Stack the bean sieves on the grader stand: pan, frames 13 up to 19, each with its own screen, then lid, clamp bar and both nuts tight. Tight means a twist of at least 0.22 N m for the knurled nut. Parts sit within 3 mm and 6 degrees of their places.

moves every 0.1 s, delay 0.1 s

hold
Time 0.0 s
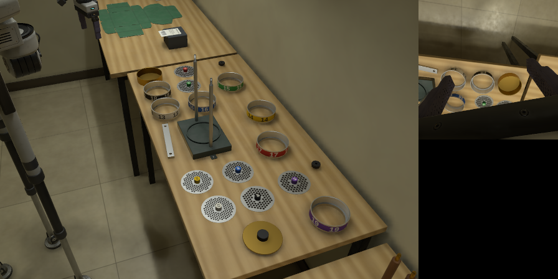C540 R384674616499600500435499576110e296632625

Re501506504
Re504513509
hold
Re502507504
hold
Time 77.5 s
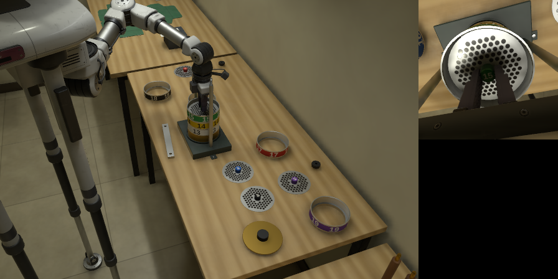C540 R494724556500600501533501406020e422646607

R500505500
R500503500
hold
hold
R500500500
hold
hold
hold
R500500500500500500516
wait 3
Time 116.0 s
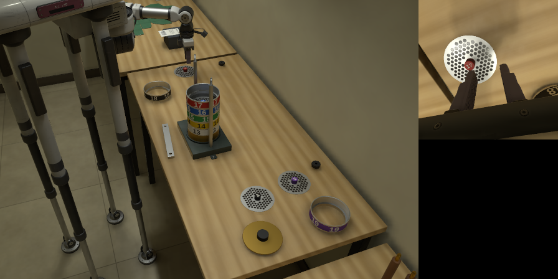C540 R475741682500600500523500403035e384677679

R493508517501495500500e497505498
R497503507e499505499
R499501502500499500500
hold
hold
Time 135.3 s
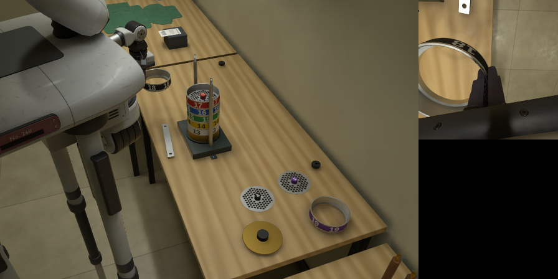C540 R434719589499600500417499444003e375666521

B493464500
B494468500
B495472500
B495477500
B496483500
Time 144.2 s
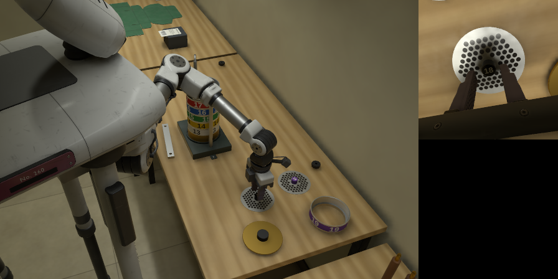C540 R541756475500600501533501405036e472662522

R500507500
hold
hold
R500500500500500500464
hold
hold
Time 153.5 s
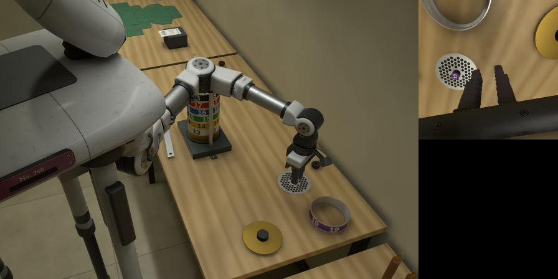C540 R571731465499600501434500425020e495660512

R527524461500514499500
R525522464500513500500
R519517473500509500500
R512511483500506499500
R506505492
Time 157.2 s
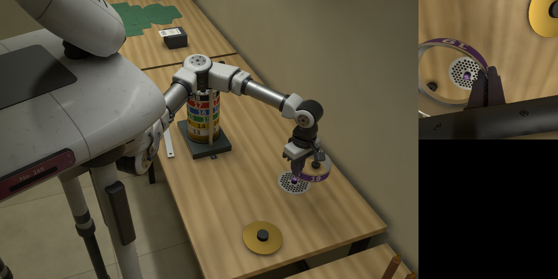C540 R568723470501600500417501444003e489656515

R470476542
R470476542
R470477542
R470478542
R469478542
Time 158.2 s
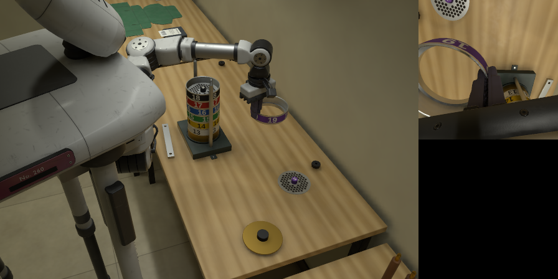C540 R538699515500600500417500444003e448647523

R468480542
R467481542
R465484541
R462486539
R458489536500502500500
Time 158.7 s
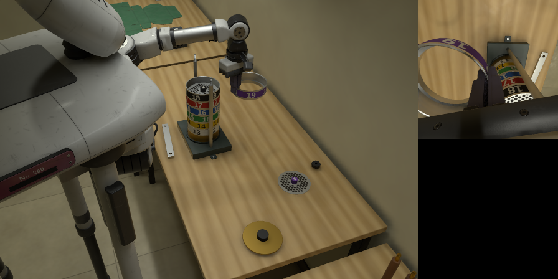C540 R521689536500600500417500444003e433645521

R455491532500504500500
R451495525500507500500
R448497517501509500500e462492483
R448499508501512500500e459491479
R451500502501514500500e462497480
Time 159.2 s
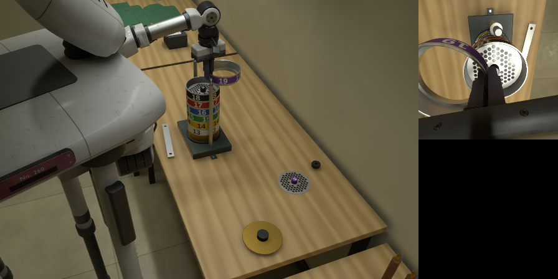C540 R498686552499600500412499452003e416645516

R463502499500512500500
R477502498500507500500
R490501498500503501500
R497500499
hold
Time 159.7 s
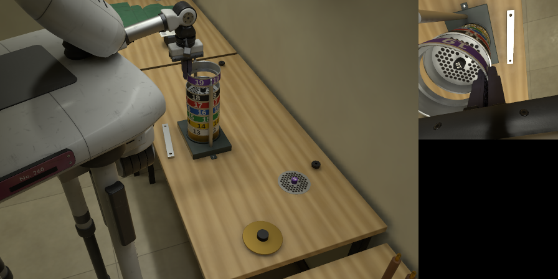C540 R481686552499600500406499467003e403645509

R500500500500500499500
hold
R500500500
R500504499
R500509499
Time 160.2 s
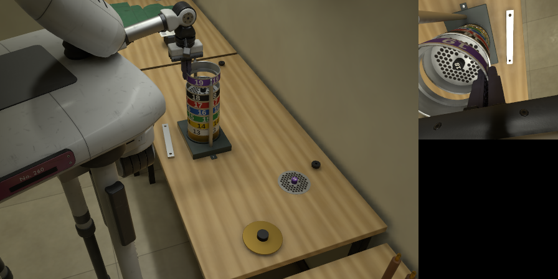C540 R481686552499600500406499467003e403645509

R500512499
R500512499
R500510499
R500509499
R500507500
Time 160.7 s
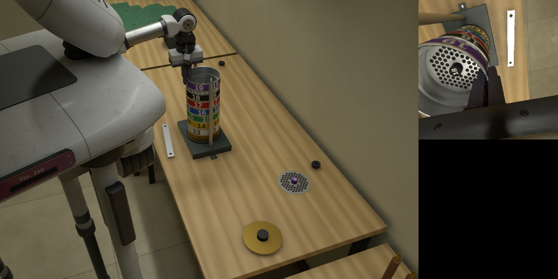C540 R481692551499600500406499467003e402648510

R500505500
R500502500
hold
hold
R501501501500500500517
hold
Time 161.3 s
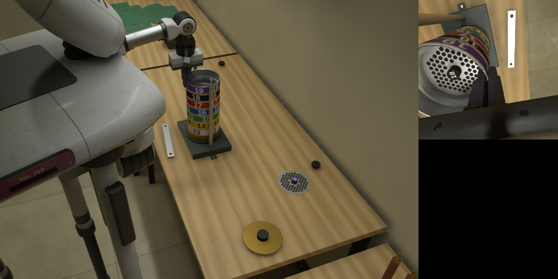C540 R481694551499600500406499467003e402649510

R500501500
hold
hold
hold
R500498500
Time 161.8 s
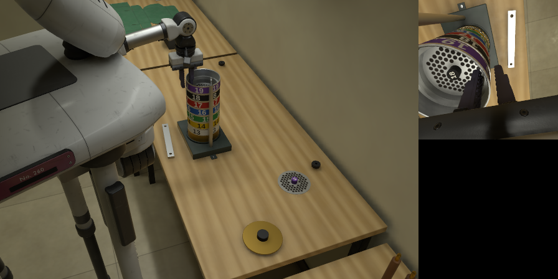C540 R481694551499600500406499467020e402649510

R500491500
R500482500
R502479499
R504480497500498500500
R514476490500493500500
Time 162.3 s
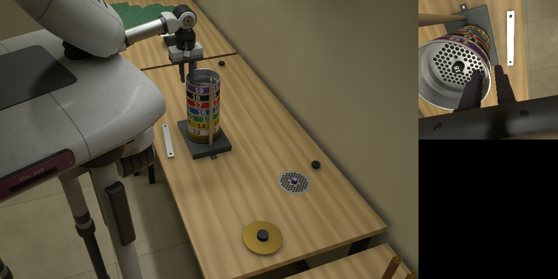C540 R481688551499600500406499467020e403646509

R525471483500488500500
R535471476500484500500
R541475473500482500516
R545485470499482500500
R548494470499482500500
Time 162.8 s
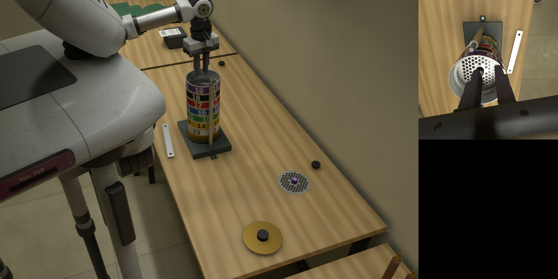C540 R497674540499600501417500444020e412636511

R548506471500482500500
R547516473500483500500e534500512
R545525475500485499500e534513516
R543531477500485499500e534515515
R540535479500485500500
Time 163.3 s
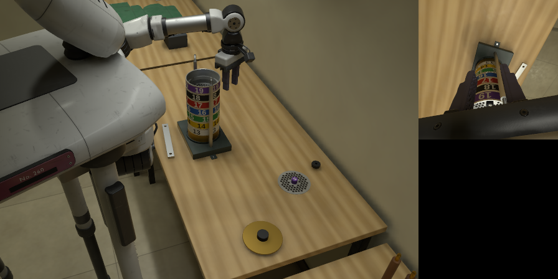C540 R520681526499600501437500423036e429633516

R538538480500484500500
R537539481500483499500
R537539481500481499500
R537539481500480500500
R537539480500480500500
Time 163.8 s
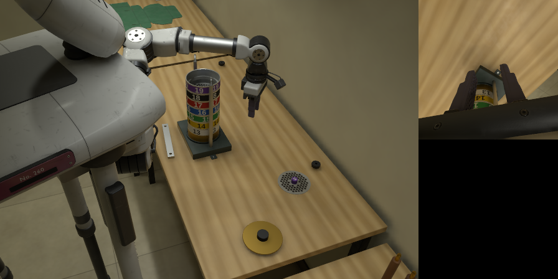C540 R540701515499600501463500407036e447638520

R536540480500480499500
R536540481500481499500
R536541481500481500500
R536541480500481500500
R535541480501481499500
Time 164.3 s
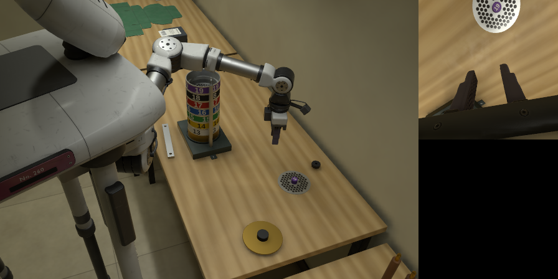C540 R558722505499600501497501400036e468646520

R533541481501482499500
R532540482500483499500
R529537483500484500500
R522528487500488500500
R515517491500492499500
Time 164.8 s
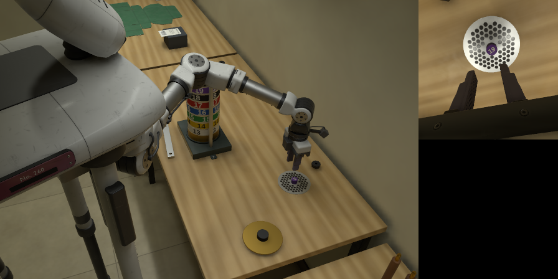C540 R574742495500600501527501404036e488657516

R507508496500496499500
hold
hold
hold
R499508502
R499518502
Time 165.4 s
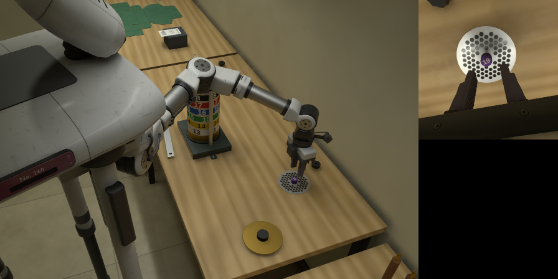C540 R577745493501600501532501405036e493660514

R499524502
R499524502
R500521501
R500517500
R500512500
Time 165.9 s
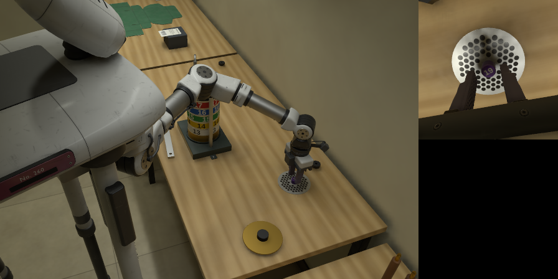C540 R577756494500600501532501405036e494666514

R500507500
R500503500
hold
R500500500
R500499500500500500464
hold
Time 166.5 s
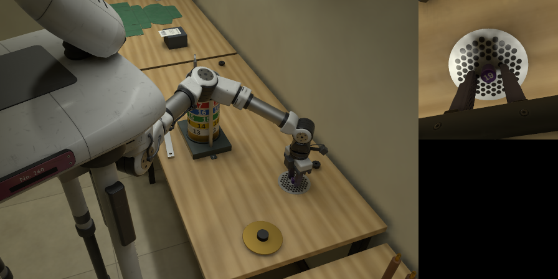C540 R576759494501600501532501405036e494668513

R500500500
hold
hold
hold
R500499500
R500490500
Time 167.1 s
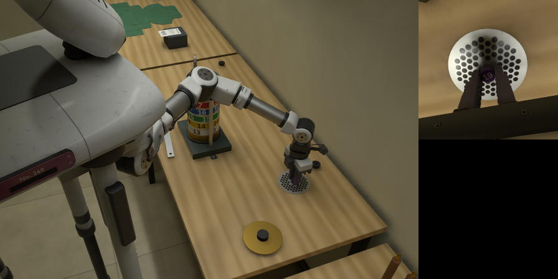C540 R576759494501600501532501405020e494668513

R499477502
R494461507
R487451513
R482448520
R477451525
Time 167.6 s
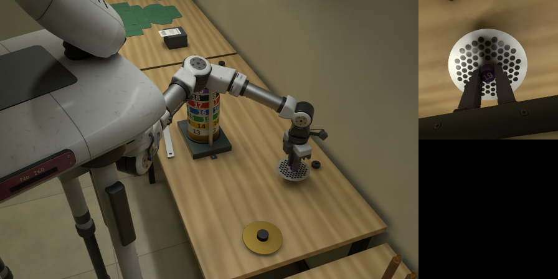C540 R573742498501600501532501405020e489659516

R474455528
R473457531
R472459532
R471459532
R471460532
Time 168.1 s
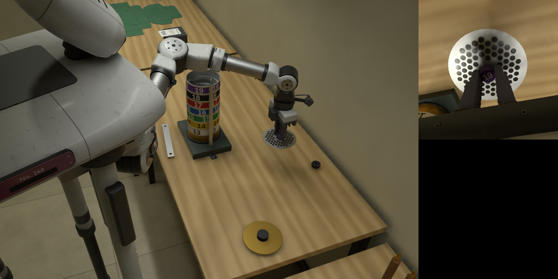C540 R560719514500600501532501405020e472646520

R471460533
R470461533
R470461533e471495501
R469462534e472501502
R468464535e475498500
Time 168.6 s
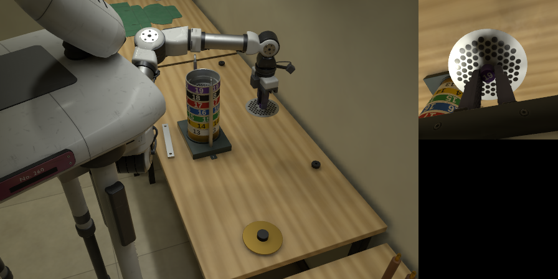C540 R545699530500600501532501405020e456638520

R465466535e475492497
R463469534
R459475533
R455481531
R450487526
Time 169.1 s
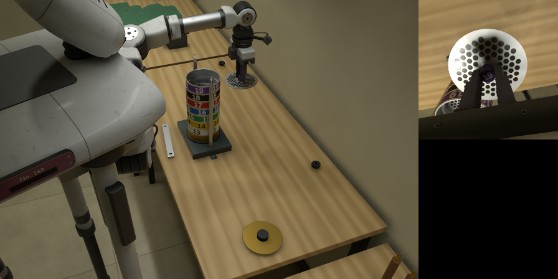C540 R526683549500600501533501405020e443636519

R446494521
R445501513
R448505507
R460506502
R475505500
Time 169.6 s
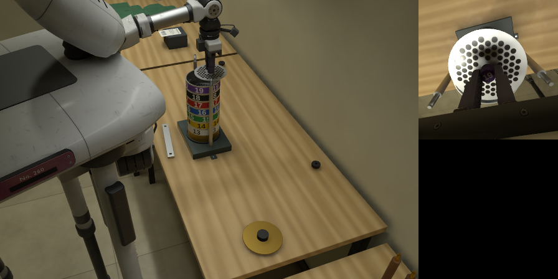C540 R499682557500600501533501405020e422636515

R489503499
hold
hold
hold
R500502500
R500504500
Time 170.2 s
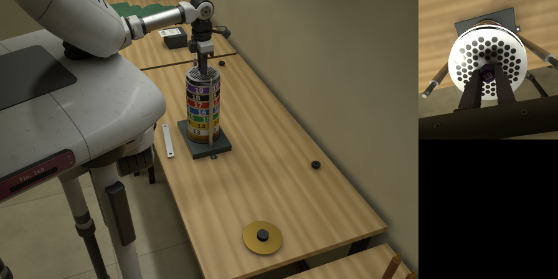C540 R495683557499600501533501405020e416637513

R499506499
R500506499
R500506500
R500506500
R500507500
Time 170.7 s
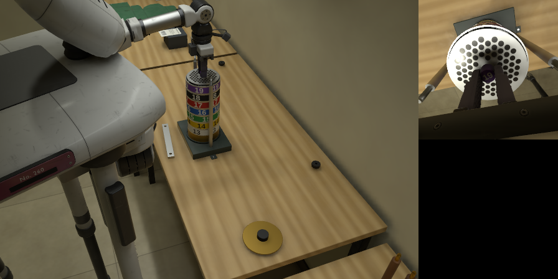C540 R495686556499600501533501405020e416638513

R500508500
R500510500
R500512500
R500512500
R500510500
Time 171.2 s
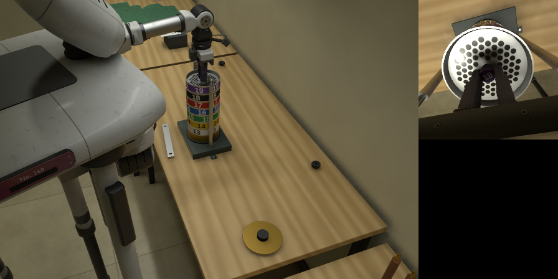C540 R495691556499600501532501405020e415640514

R500507500
R500505500
hold
R500501500
hold
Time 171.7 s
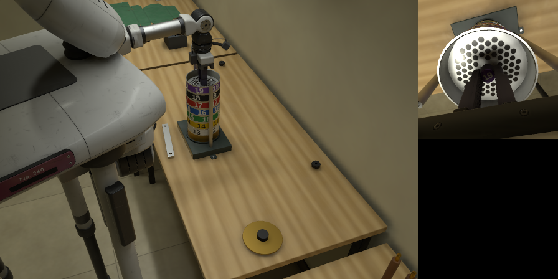C540 R495694556499600501533501405020e415641514

hold
R500501500500500500516
hold
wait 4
R500495500
R500486500
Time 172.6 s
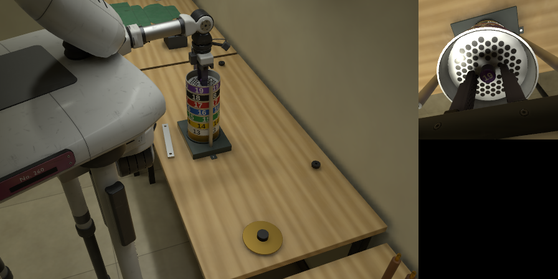C540 R495694556499600501533501405036e415641514

R500480499
R500480498
R498481490
R496480476
R494481461
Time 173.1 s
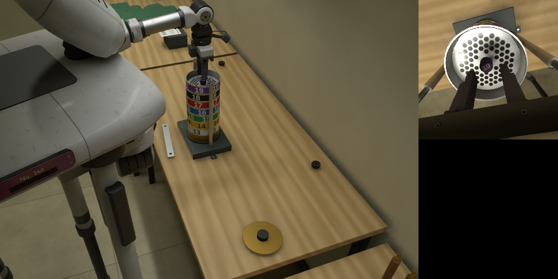C540 R495686555499600501533501405036e415637513

R494483451
R498490445500500500514
R502498443e486505494
R507507444e493511501
R513515446e500507504
